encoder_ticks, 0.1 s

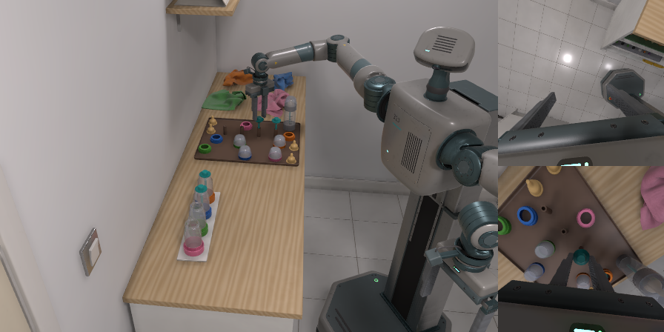R joints 80 104 -89 97 -89 82 -112, 329 -737 112, 0 0 -100, -97 -26 0, 39. L joints 9 104 1 114 108 -94 24, 405 546 292, 0 0 -100, 0 -100 0, 128. Torso joints 742. Base. Camera 1032 979 1111, -29 -77 -57, -94 35 1
2961,3230,1040,3150,1040,2975,771,39,2155,3235,2065,3349,3272,978,2320,128,742,0,0,2048

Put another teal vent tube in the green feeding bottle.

2958,3229,1034,3147,1040,2965,770,39,2155,3235,2065,3349,3272,978,2320,128,742,0,0,2048
